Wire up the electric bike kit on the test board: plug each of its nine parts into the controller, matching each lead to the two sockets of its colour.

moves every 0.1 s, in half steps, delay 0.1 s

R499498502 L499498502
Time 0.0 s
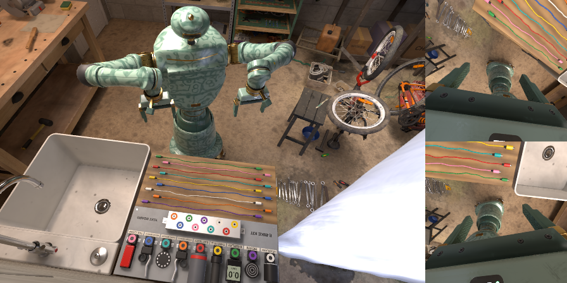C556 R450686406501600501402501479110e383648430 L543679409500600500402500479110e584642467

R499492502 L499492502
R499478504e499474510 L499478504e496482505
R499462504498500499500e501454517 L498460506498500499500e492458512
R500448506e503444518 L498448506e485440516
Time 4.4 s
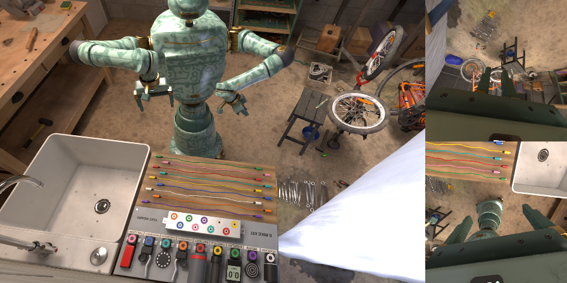C556 R450669406501600500402501479110e384628436 L550714442557581513478500598023e581645461

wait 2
R503500503501500498500 L499500502
R509504505503502497500
R514506508504504493500e500500500
R521506513505506489500e498500501
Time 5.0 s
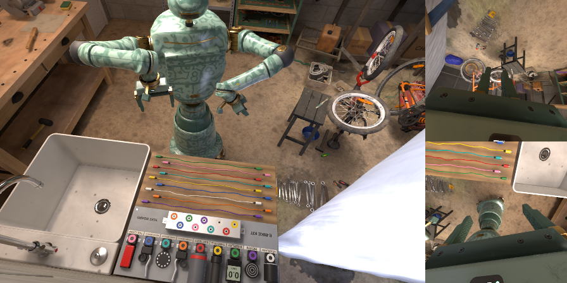C556 R451670406502600501402502479110e385628436 L550714442557581513478500598023e581645461

R526508516508508486500e496506499
R534512520511510483500e499506498
R541512525515514479500e496506499
R548508529517518478500e497508497
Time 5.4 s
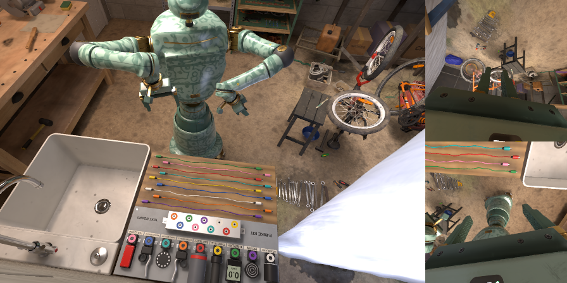C556 R457672410513599507402514486110e384629435 L550714442557581513478500598023e581645461

R555504533520522475500e497508497
R559500539526526470500e495512496
R565496542533530468500e493516496
R569488541539536468500e495514496
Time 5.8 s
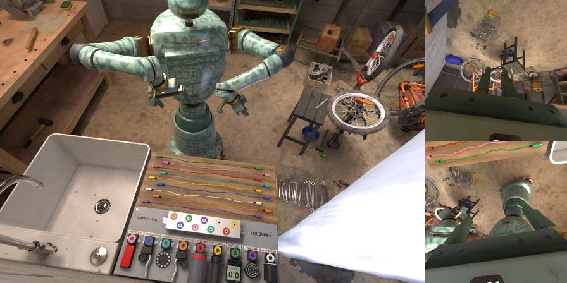C556 R470673418536591520407535509110e384631434 L550714442557581513478500598023e581645461

R573478541548542466500e495514496
R575468537556546467500e493516496
R572458530564552469500e495514496
R570450519571556471500e493518496
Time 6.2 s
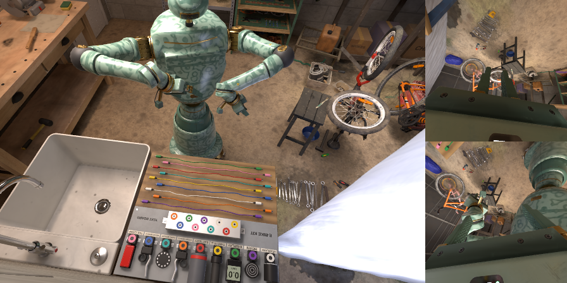C556 R485669425561572533423544547110e383633434 L550714442557581513478500598023e581645461

R566446503579560473500e491522495
R559446484588564476500e493520496
R548454466594564478500e493520496
R539464447599568482500e495518496
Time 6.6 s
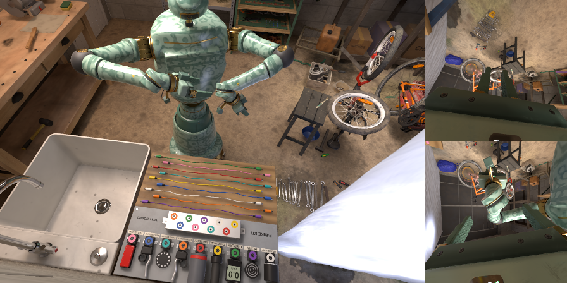C556 R499658426587537531462512592110e382636433 L550714442557581513478500598023e581645461

R529484431600568486500e497518495
R521508416599568490500
R512534410591570496500
R500556408584572500500
